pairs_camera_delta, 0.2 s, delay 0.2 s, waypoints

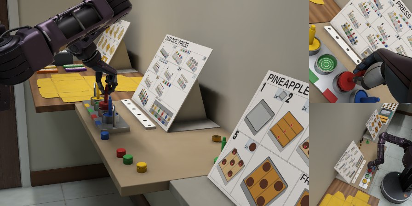R -165 -41 1455, -1 96 28, 88 -12 47, 3, tips 13 29 104, 20 44 106, 5 46 105, -8 36 47, -18 35 43. Base. Camera 463, 1 -96 -27

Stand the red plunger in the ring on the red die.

position x=-2 y=+16 z=+4 rotation rx=+0.7 ry=+0.8 rz=-2.8 grip=-3 thumb thumb_x=+2 thumb_y=+14 thumb_z=-5 index index_x=-2 index_y=-6 index_z=-3 middle middle_x=+0 middle_y=-9 middle_z=-4 ring ring_x=+0 ring_y=+0 ring_z=+0 little little_x=+0 little_y=+0 little_z=+0 | base forward=+0 left=+0 turn_left=+0.0
